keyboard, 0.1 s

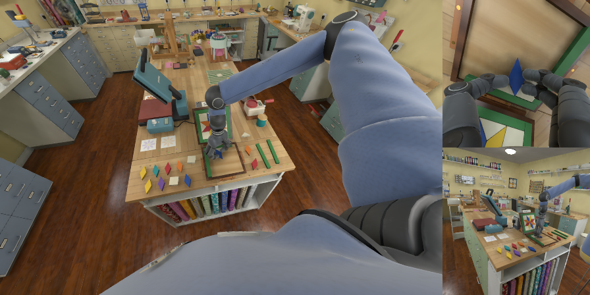R -17 694 485, 0 100 0, -82 0 -57, 22, tips 0 -25 159, 15 20 160, -15 20 160. Base. Head -12 52. Camera 721, 0 80 60, 100 0 0

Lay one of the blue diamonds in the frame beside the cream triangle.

> a1 w1 x15
